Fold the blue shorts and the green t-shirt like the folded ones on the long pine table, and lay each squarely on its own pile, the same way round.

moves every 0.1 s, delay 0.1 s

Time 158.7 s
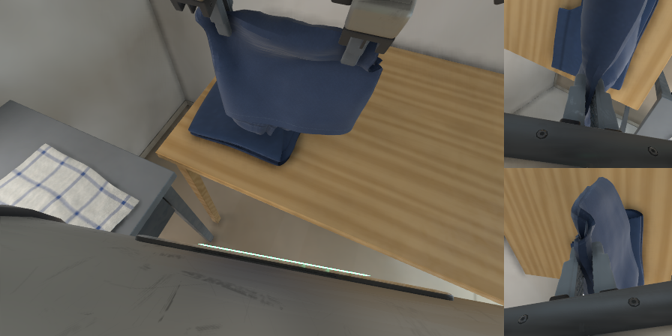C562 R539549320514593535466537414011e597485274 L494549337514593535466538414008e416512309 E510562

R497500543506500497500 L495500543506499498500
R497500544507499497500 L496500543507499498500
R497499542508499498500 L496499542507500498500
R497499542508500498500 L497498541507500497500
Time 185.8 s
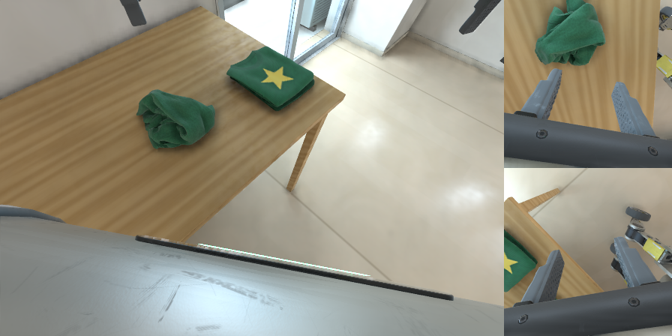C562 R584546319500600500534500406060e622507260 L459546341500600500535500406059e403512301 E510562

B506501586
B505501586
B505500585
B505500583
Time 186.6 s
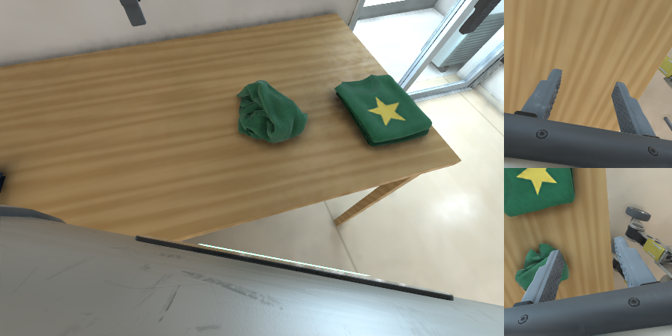C562 R584546319500600500535500406060e622506260 L459546341500600500534500406059e403512301 E510562

B505500568
R501500500 L501500501 B504501563
B503501558
B503500552
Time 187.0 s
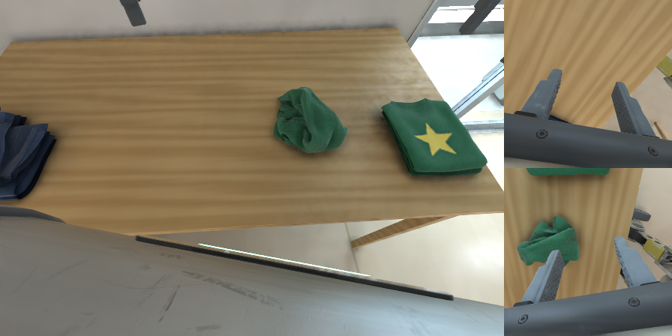C562 R584546319500600500535500406060e622507260 L459546341500600500535500406059e403512301 E510562

B503500547
R501500499 L501500500 B503500541
B502500535
B502500529
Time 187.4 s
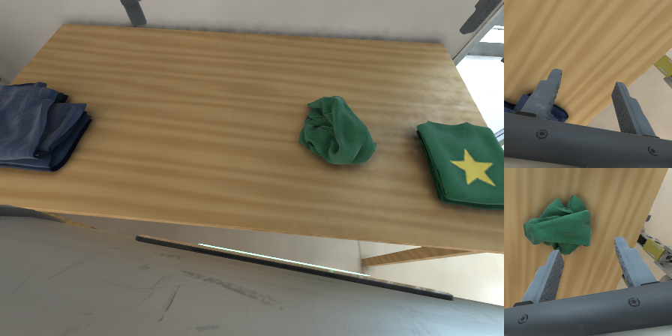C562 R584546319500600500535500406060e622507260 L459546341500600500534500406059e403512301 E510562

B502500522
L501500500 B501500515
R501501500 B500500508
R501500499 L501500500
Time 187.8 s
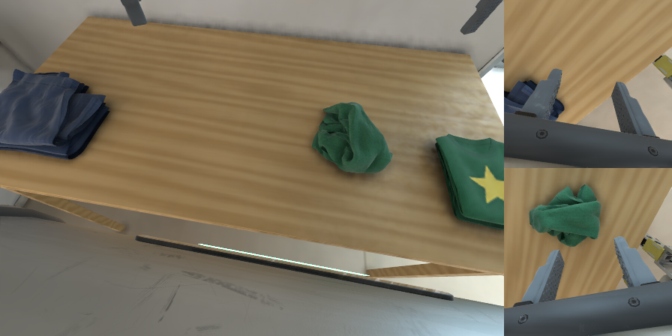C562 R584546319500600500535500406060e622507260 L459546341500600500534500406059e403512301 E510562

hold
hold
L500500500
hold
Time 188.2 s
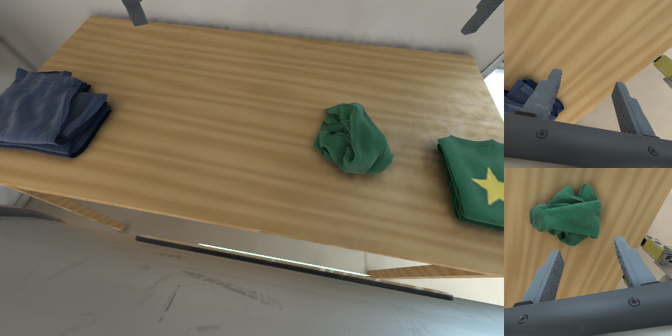C562 R584546319500600500535500406060e622507260 L460546341500600500535500406059e403512301 E510562

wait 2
E495496
E479487
E462477
E458475
E470482
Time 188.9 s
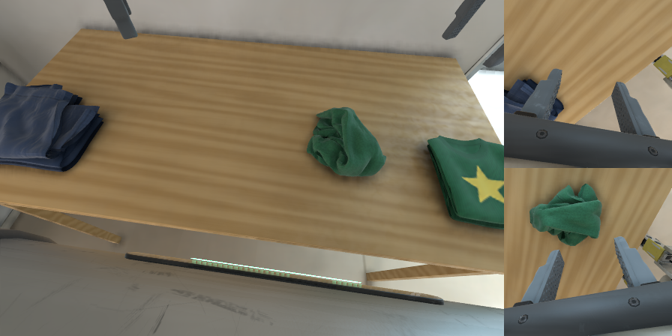C560 R578547324500600500541500409060e620507267 L452547337500600500541500409059e399513294 E506560

hold
hold
hold
hold
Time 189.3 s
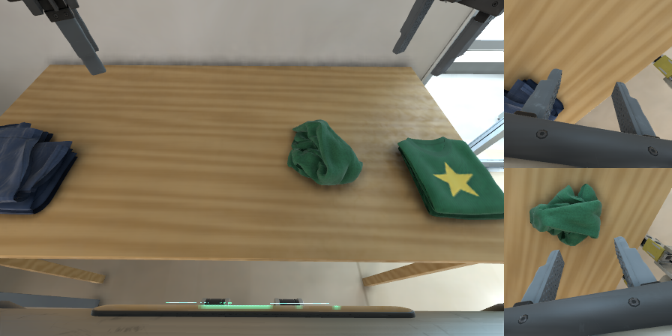C556 R568548330500600500550500413060e616509278 L442548330500600500550500413059e393514282 E500556

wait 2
R498508499500494500503 L516509506500503500503
R496516498500487500505 L532517513500507500505
R496520499500484500500 L541522516500508500500
R496520498500484500500 L541521515500508500500
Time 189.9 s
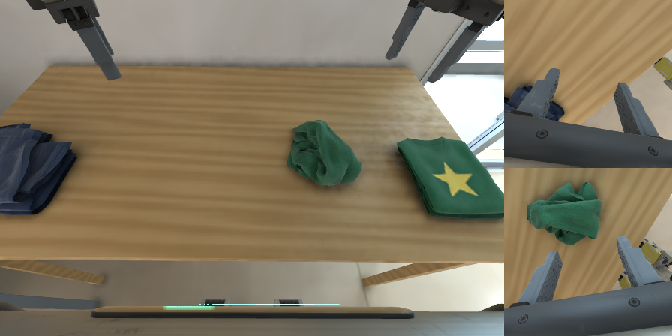C556 R568551330500600500558500418065e616510278 L448551333500600500546500411064e397515286 E500556

R495519497500485500500 L539521515500508500500
R495519498500485500504 L539521515500508500504
R496520499500484500500 L539521515500508500500e530505519
R496520498500484500500 L539521515501508500500e531504517
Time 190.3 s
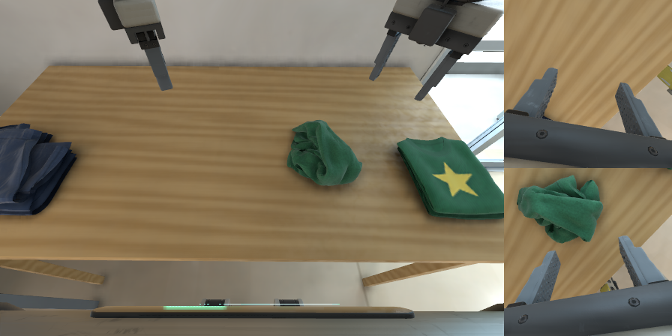C556 R566559329500600500575500433069e616514278 L465560339499600499535500406068e409518296 E500556

R495519497500485500500 L539520515501508499500e534507517
R495519497500485500504 L540520515500508499505e537509516
R495519498500485500500 L540520516500508500500e540507514
R495520498500485500503 L539521515501508500500
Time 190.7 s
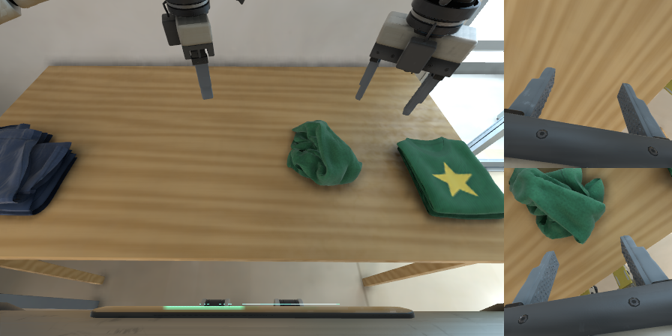C556 R564568328501600500588499453073e617517279 L482569346500600499524499403073e424521303 E500556

R495520498500484500500 L539521515501508500500
R495519498500484501500 L539521515500508499504
R496519498500485501500 L539521515500508499500
R496519498500485500504 L539520515501508500500
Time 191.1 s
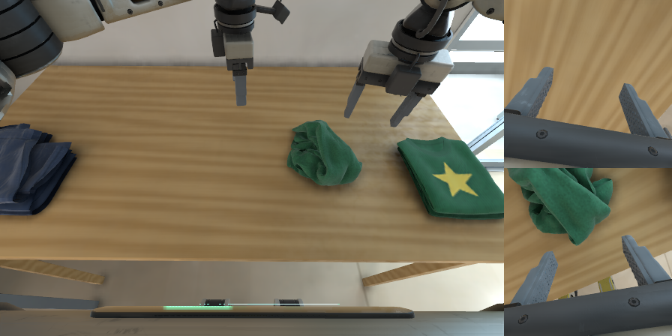C556 R561576327500600500597500474076e616520280 L499578352500600499512499401077e442525307 E500556

R496518498500486500500 L537519514501507500500
R496516498500487500500 L534518514501507500500
R497512498500491500500 L524513510501505500500
L511506504500502500503
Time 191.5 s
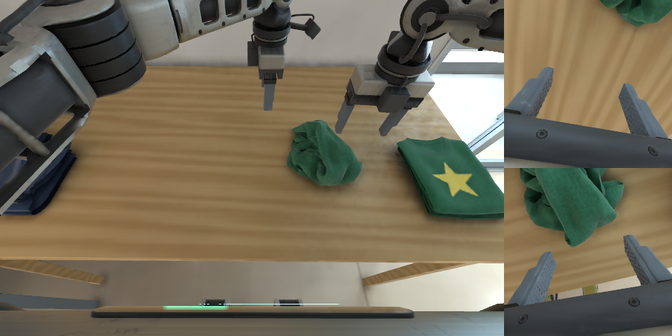C556 R560584326500600500600500495080e616523281 L514586358500600500501500400077e465530306 E500556

R499501500500499500500
hold
hold
hold
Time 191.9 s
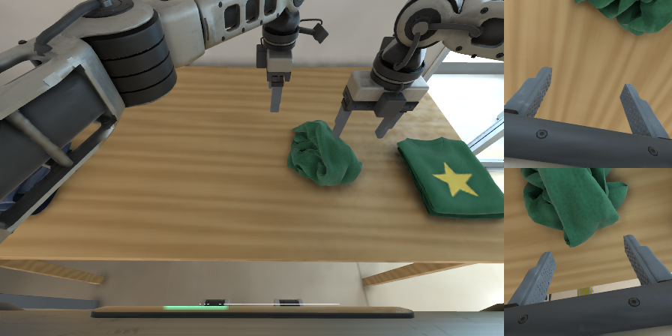C556 R559585326500600500600500499080e616524281 L517588359500600499499499400080e471531304 E500556

R497501506501507501497e497497503 L487495496501497500496
R494502512501513502493 L474490491502494500493
R491503515501516502500 L464488489502493500500e442490510
R491503516501517502497 L464488487502493500496e447488504
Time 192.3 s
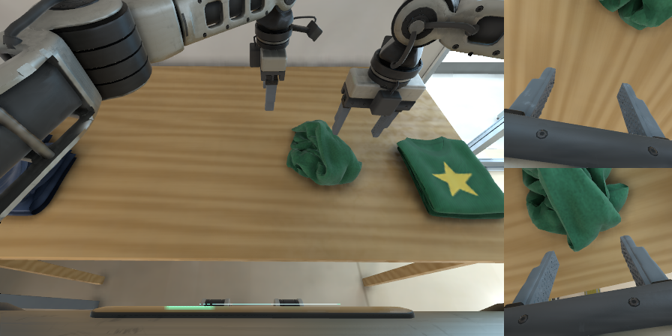C556 R558586328499600500599501490073e614523283 L512586357500600501503501400073e460529307 E500556

R493503517501518502500 L464488486502492500500
R492503517501518502497 L464488487501492500497
R491503516501518502500 L464488488501492501500
R492504516501518502496 L465488487501492501497
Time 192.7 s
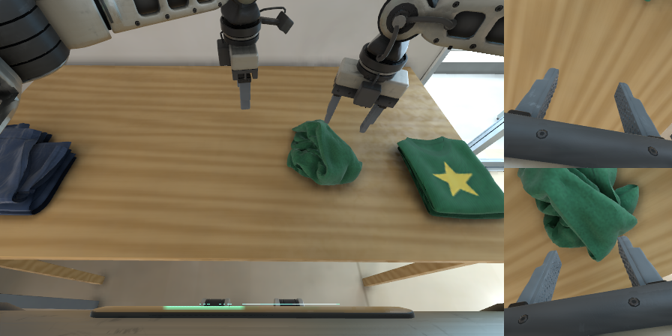C556 R555587335496600502593504464067e611524287 L497581352500600505514505401067e439525307 E500556

R493504516501517502500 L465488486501492500500
R492504516502517503497 L465488487501492500496
R492504516502517503500 L466489487502492501500
R493505516501518502500 L468489487502492501500e469492486
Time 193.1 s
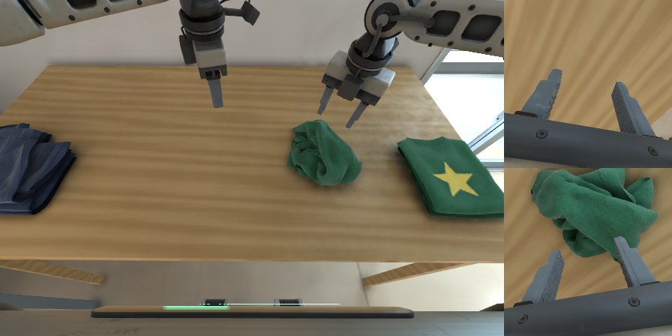C556 R551588342494600505581508442060e607525290 L482576346499600507526507404060e423523303 E500556

R493506516501518502500 L469489486501493500500e472492486
R492508516502517501495 L470490486500495500500e472494484
R493511516503517501500 L471490485499496500500
R493512515503517501500 L472490485499496500500
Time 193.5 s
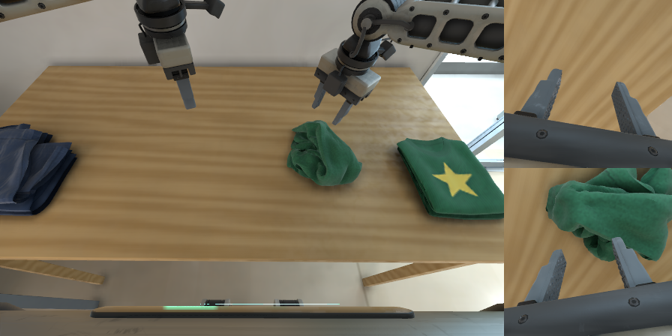C556 R548592349493599509563511423055e602527293 L469571341497600509535509407060e410521297 E500556

R494513516502518501500 L472490485500496500500
R493515515502518501496 L472491485500496501500
R493517516503517501500 L473491485499496500500
R494517516503517501497 L474490484499497500500
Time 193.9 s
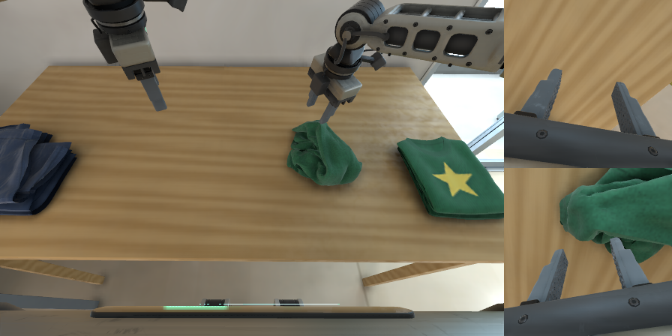C556 R545597356495599514540515410051e597530297 L457567334497600509541509409060e399520289 E500556

R494517515502517501500 L474490484500497500500
R493517515502518501500 L474491484500496501500
R493517515503518500500 L473491485500496500500
R494515515503517500500 L474491485499496500500
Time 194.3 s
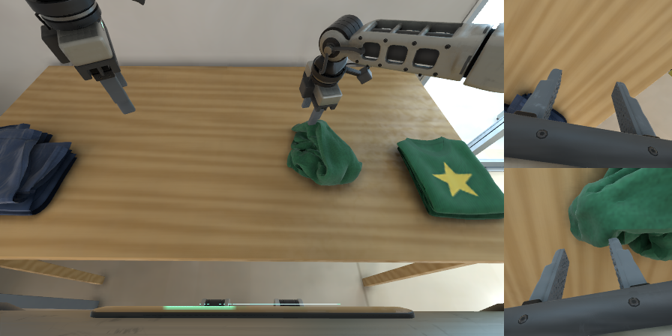C556 R542605362497598518515518403048e591534300 L445563327496600508545509411060e391519280 E500556

R496510510502511501500 L482494489
R499504504501504501497 L493497496
R500501501500501500497
R501500500500500500497
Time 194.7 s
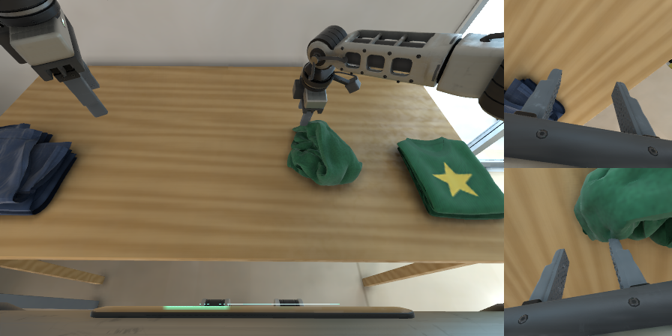C556 R541609367500598521499521402048e586537302 L438560323496600507548508413060e386520273 E500556

hold
hold
hold
hold
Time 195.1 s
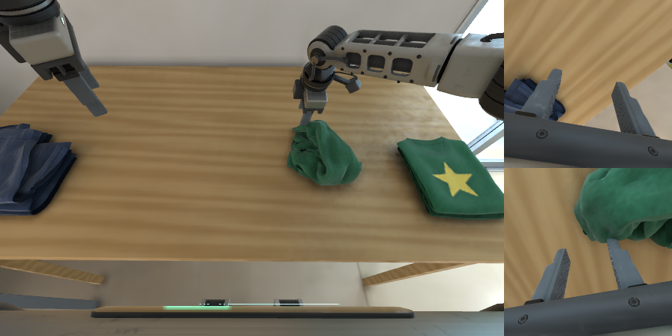C556 R541609367500598521499521402045e586537302 L438560323496600507548508413060e386520274 E500556

hold
R501507500498500500500
R503514500497500500503
R503518500496500500500
R503517500496500500500
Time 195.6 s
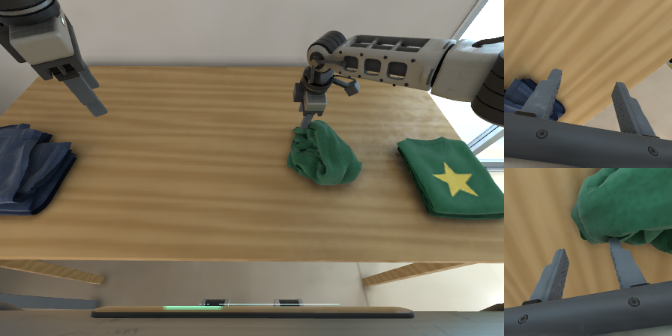C556 R542613367500598518499518402048e585538302 L438560323496600507548508413060e386520274 E500556

R503517500496500500500
R504517500496500500500
R503518500496500500500
R503516500496500500503
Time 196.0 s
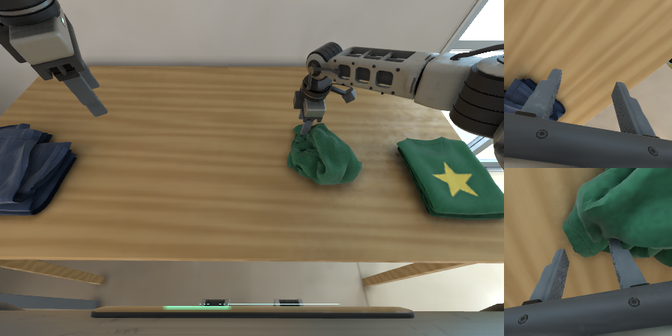C556 R543620366500599512499512401048e581543302 L438560323496600507548508413060e386520274 E500556

R502510500
hold
hold
hold
hold
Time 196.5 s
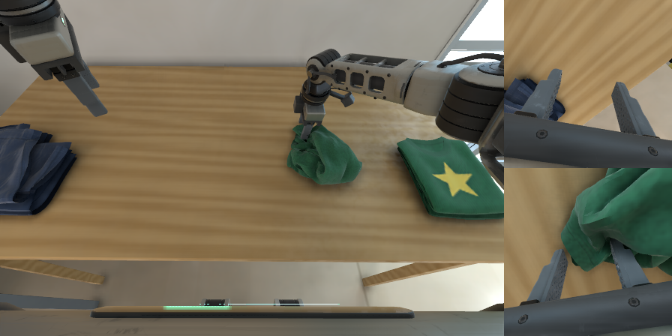C556 R544624367500600509499509400051e578545303 L438560323496600507548508413060e386520274 E500556

hold
R500500500500500500482
hold
hold
hold
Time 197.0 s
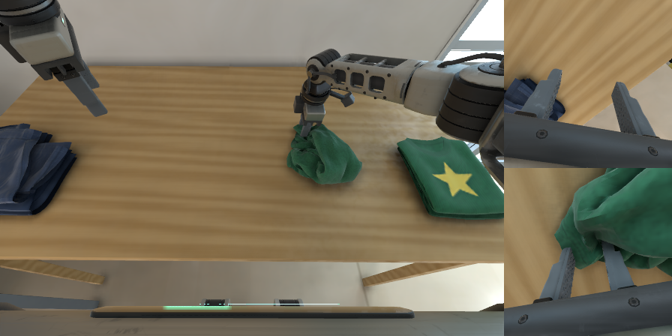C556 R544624366500600509499509400033e578545303 L438560323496600507548508413060e386520274 E500556

R500500500500500500490
R500501500500500500490
R500501500500500500494
hold
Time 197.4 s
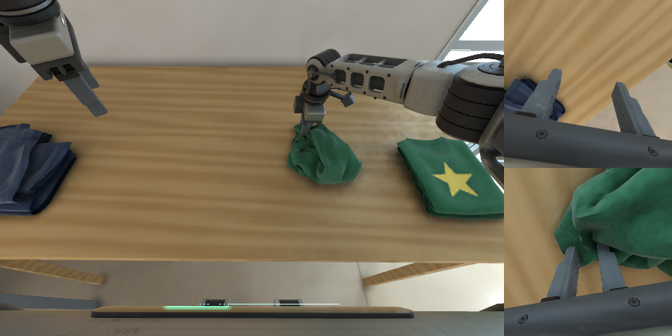C556 R544624366500600509499509400020e578545303 L438560323496600507548508413060e386520274 E500556

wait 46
R500500500500500500491
R500500500500500500491
R500500500500500500495
hold
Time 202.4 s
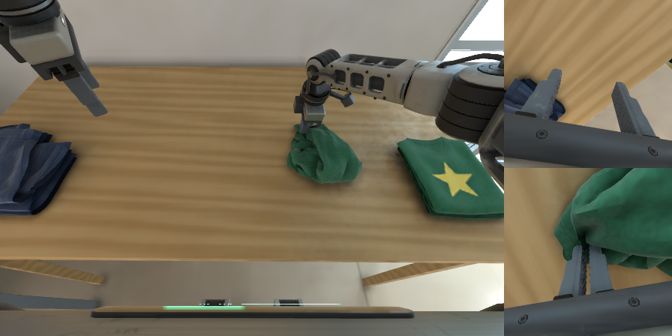C556 R544624366500600509499509400006e578545303 L438560323496600507548508413060e386520274 E500556

hold
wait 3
R499484499502500500500
R498468498504500500500
R498460497505500500500
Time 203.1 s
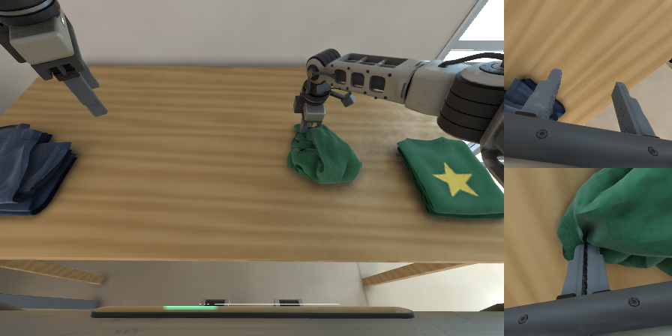C556 R543622366500600510499510400002e579544302 L438560323496600507548508413060e386520273 E500556

R498461496504500500500e517475498
R497461497504500500500 Le499496498
R496461497505500500500
R496462496507500500500
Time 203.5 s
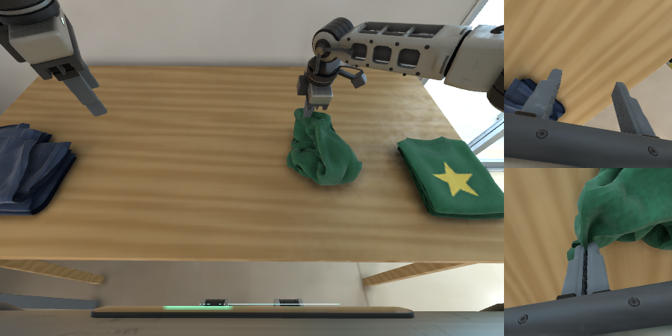C556 R542604365500599517499517401002e587533301 L438560323496600507548508413060e386519273 E500556

R495462496507500499500
R493462496507500500500
R492462495507500500500
R493462495508500500500
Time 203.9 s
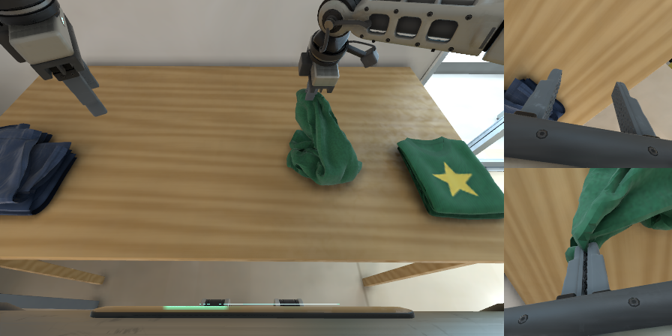C556 R540588363500596527499527404002e592525300 L438560323496600507548508413060e386518273 E500556

R492462495508500500500
R491463494507500500500
R491462494507500500500
R491462494508500500500
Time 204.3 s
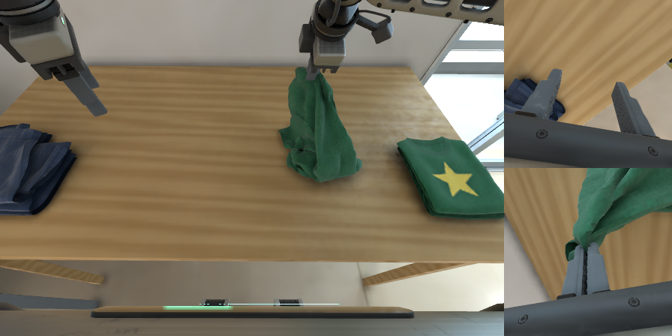C556 R537572361500593538499538407002e595518297 L438560323496600507548508413060e386518273 E500556

R491462494508500500500
R492462494508500500500
R492462494509500499500e499480495
R492462494509500499500e499481495
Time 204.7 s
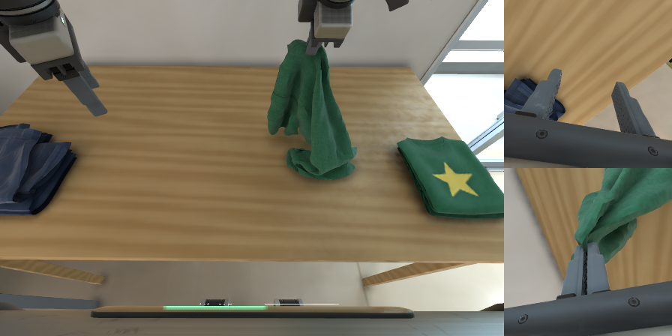C556 R533556358500588548499548412002e595511296 L438560323496600507548508413060e386518273 E500556

R491462494509500500500e498481495
R491462494510500500500
R491462493510500500500
R490462492509500500500
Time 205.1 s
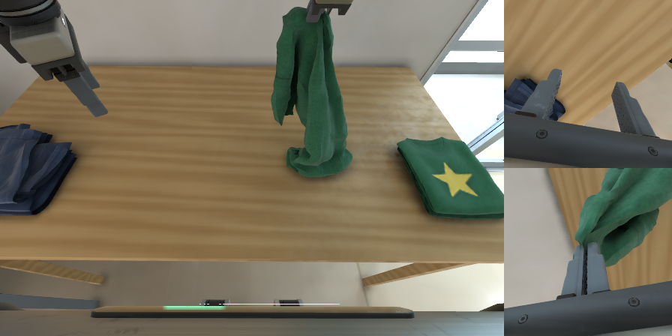C556 R530540356501580560499560420002e595503293 L438560323496600507548508413060e386519273 E500556

R491461493509500500500
R491462493510500500500
R491462493510500500500
R490462492510500500500
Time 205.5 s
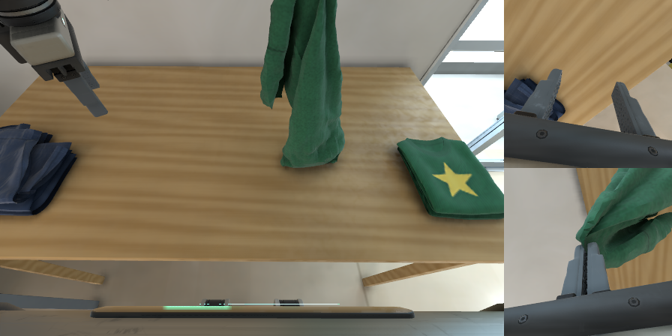C556 R526523353501571571499571429002e593496291 L438560323496600507548508413060e386519273 E500556

R490461492509500500500
R491461492509500499500
R491461492510500499500
R491461493510500500500e492482490
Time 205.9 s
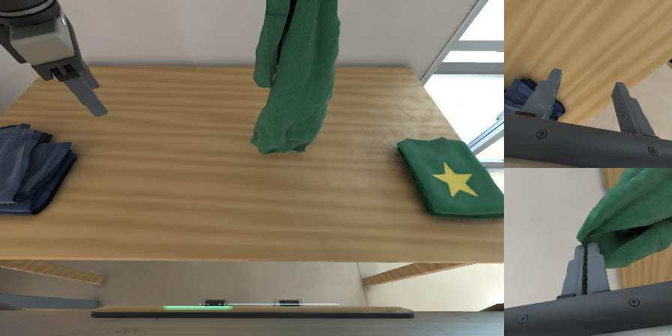C556 R522507349501561580499580439002e590489289 L438560323496600507548508413060e386519273 E500556

R492464493509500500500
R495477495506500500500
hold
hold
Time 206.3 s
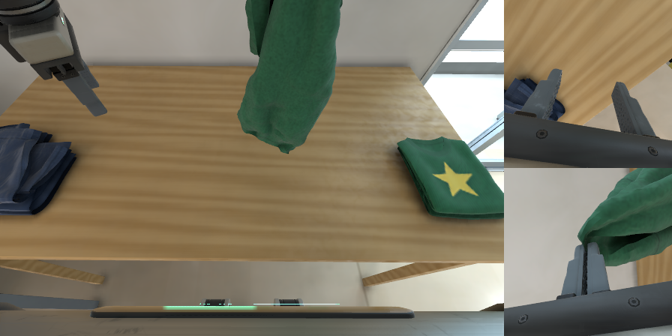C556 R518493346501550586500586450002e587483286 L438560323496600507548508413060e386518273 E500556

hold
hold
hold
R500500500
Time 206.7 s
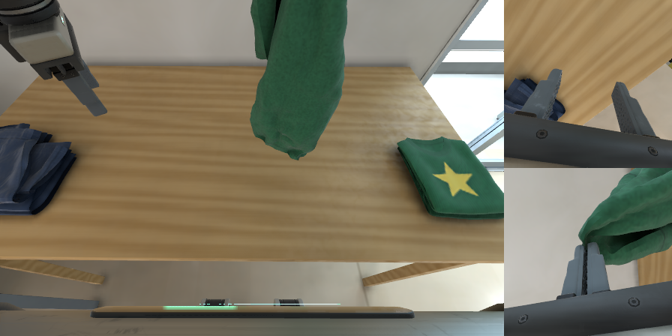C556 R518493346501550587499587450002e586483285 L438560323496600507548508413060e386518273 E500556

hold
E498489
E493465
E488433
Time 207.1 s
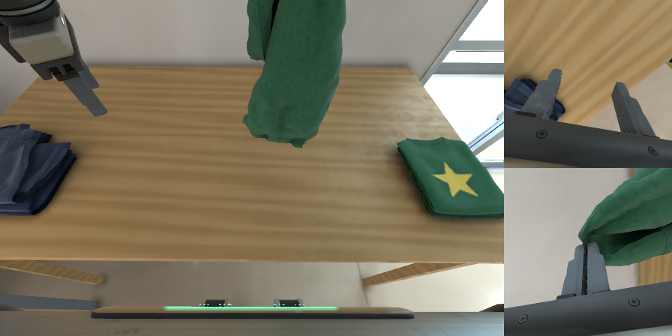C556 R518493346501550587500587450002e586483285 L438560323496600507549508413060e386519273 E500556

E484410
E483405
E486422
hold
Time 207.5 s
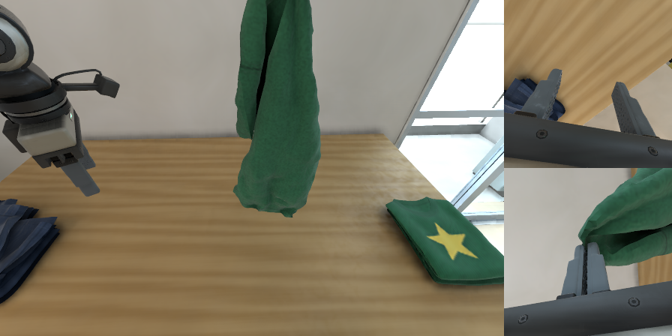C537 R512500343496550586502587450002e583490287 L433567316495600507553508416060e384525263 E497537

hold
hold
hold
hold
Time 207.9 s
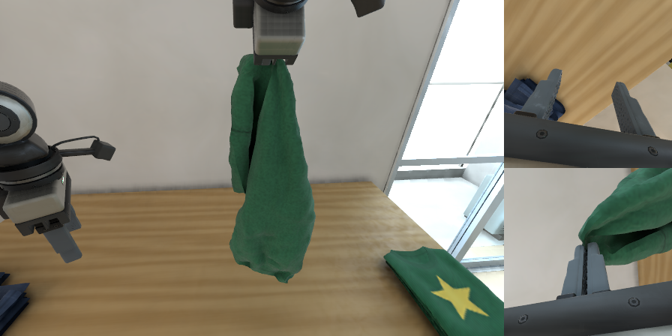C528 R508503343494550586504587450002e581494288 L430571312495600507556508417060e383529258 E495528

hold
hold
hold
hold
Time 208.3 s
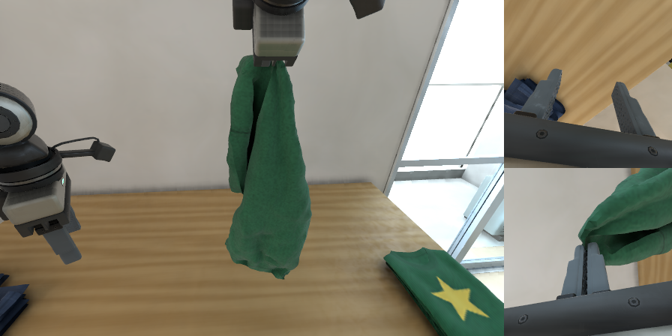C528 R508504343494550586504587450002e581494288 L430571312495600507556508417060e383529258 E495528

hold
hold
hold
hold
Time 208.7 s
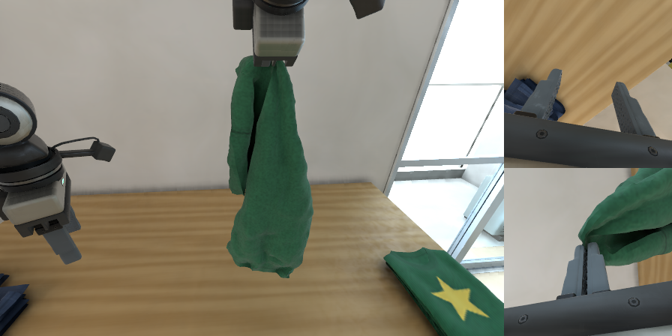C528 R508504343493550586504587450002e581494288 L430571312495600507556508417060e383529258 E495528

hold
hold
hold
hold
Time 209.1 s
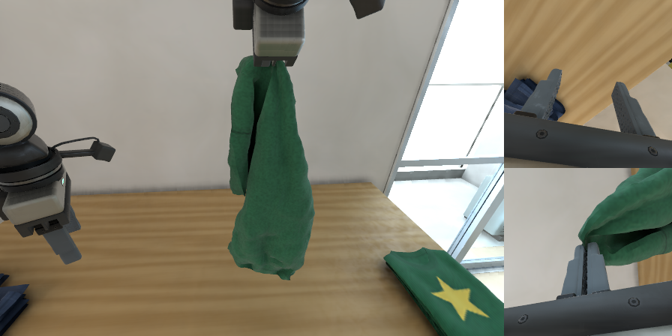C528 R508504343494550586504587450002e581494288 L430571312495600507556508417060e383529258 E495528

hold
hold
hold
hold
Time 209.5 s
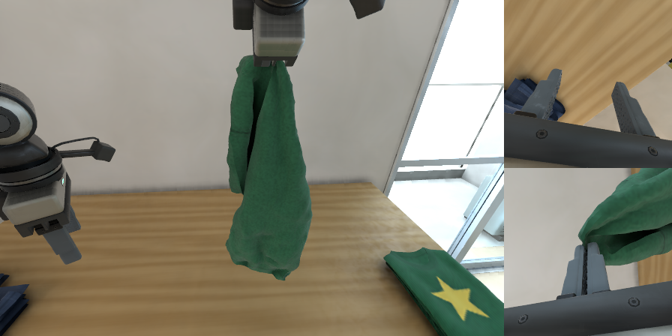C528 R508504343494550586504587450002e581494288 L430571312495600507556508417060e383529258 E495528

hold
L506493507502503494500
L513487514503507489500
L515484516504509486500
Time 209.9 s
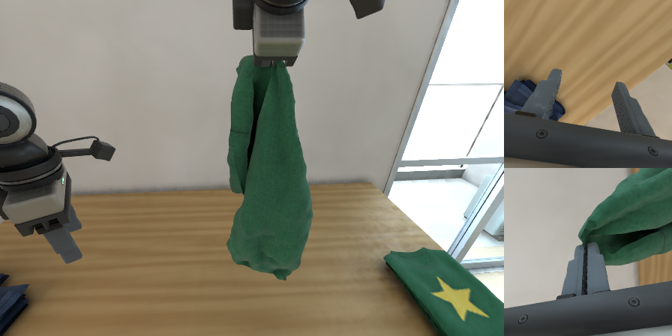C528 R508504343494550586504587450002e581494288 L431570314498600508555507417060e383529258 E495528

L516483516504509486500
L515483516504509486500
L516483516503509486500
L516483516503509486500
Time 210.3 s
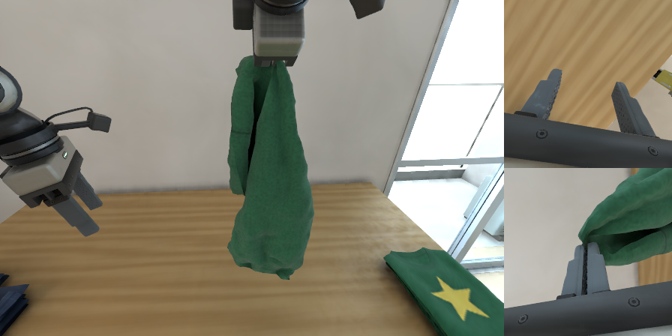C528 R508504343494550586504587450002e581494288 L437563320520597512544502410060e383530260 E495528

L515483516504509486500
L515483516504509486500
L515482515503509486500
L515482515503509486500
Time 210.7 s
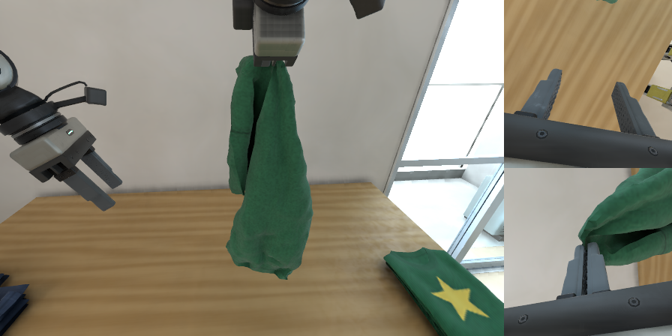C528 R508504343494550586504587450002e581494288 L444556327541590512532499405060e385531263 E495528

L516482515504508486500
L515482515504508486500
L515482515504509486500
L515482515503509486500e511501514
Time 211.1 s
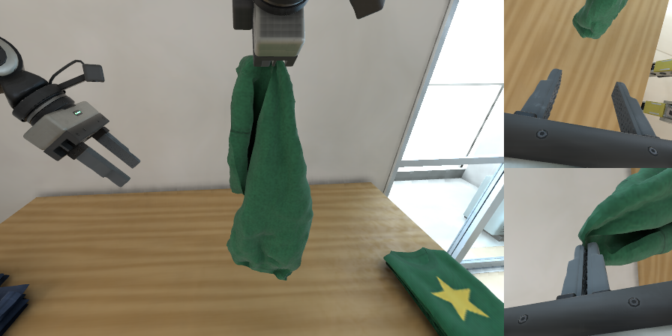C528 R508504343494550586504587450002e581494288 L451548334560579510519498402060e388532268 E495528

L514483513503508487500
L508489508502505492500
L503496503501502497500
hold
